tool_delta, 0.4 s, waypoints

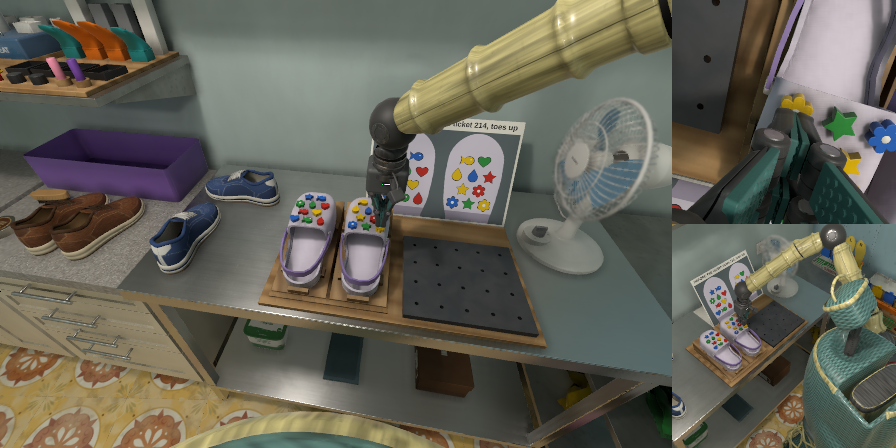R 106 450 529, 2 99 11, -99 0 17, 0. Base. Camera 615, 0 67 74, 100 0 0

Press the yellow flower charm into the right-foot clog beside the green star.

R499500490500500500501 B500500500
